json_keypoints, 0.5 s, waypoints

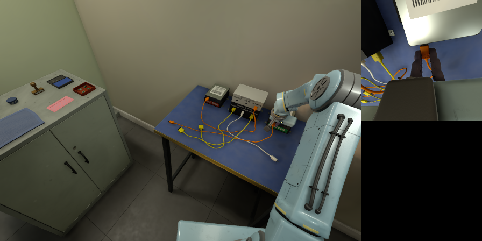R 651 -221 58, 29 -14 -95, -45 -89 -1, 14. Base. Camera 20 192 679, 70 6 -71, 9 -100 0
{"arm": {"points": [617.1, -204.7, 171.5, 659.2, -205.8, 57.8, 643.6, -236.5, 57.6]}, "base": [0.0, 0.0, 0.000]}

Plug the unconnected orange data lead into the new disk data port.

{"arm": {"points": [621.7, -206.7, 170.8, 662.3, -215.7, 57.7, 653.2, -233.5, 57.7]}, "base": [0.4, -0.2, -0.001]}
